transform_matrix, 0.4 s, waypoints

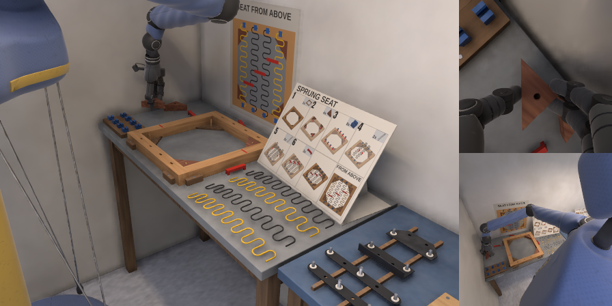R 755 105 71, 11 15 -98, 91 38 16, 37, tips 0 -30 177, 15 30 178, -15 29 178. Base. Camera -541 -1128 696, 75 49 -45, 55 -84 0
matrix: -0.400 0.910 0.108 0.755 0.911 0.382 0.154 0.105 0.099 0.160 -0.982 0.071; gripper: 0.037; thumb: 0.000 -0.030 0.177; index: 0.015 0.030 0.178; middle: -0.015 0.029 0.178
base: 0.000 0.000 0.000

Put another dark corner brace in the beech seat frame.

matrix: -0.751 0.659 0.029 0.690 0.656 0.742 0.139 0.053 0.070 0.123 -0.990 0.109; gripper: 0.022; thumb: 0.000 -0.020 0.174; index: 0.015 0.022 0.176; middle: -0.015 0.020 0.176
base: -0.001 0.000 0.000
